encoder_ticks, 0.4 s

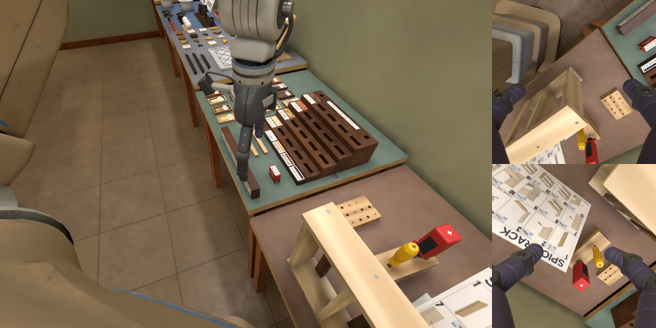R joints 136 37 -118 123 -71 30 83, 324 -261 416, 0 0 -100, 0 100 0, 62, tips 0 -40 146, 0 39 146. L joints 123 25 -102 107 -83 29 7, 361 195 422, -1 -1 -100, 96 28 -1, 100, tips 0 59 146, 0 -58 146. Torso joints 651. Base. Camera 84 41 739, 57 35 -74, 52 -86 0
3597,2465,700,3453,1236,2392,2989,62,0,-40,146,0,39,146,3442,2337,888,3270,1101,2374,2125,100,0,59,146,0,-58,146,651,0,0,2048

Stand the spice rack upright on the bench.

3596,2464,699,3450,1237,2392,2988,62,0,-40,146,0,40,146,3442,2336,887,3268,1102,2373,2124,100,0,59,146,0,-58,146,651,-32,2,1905
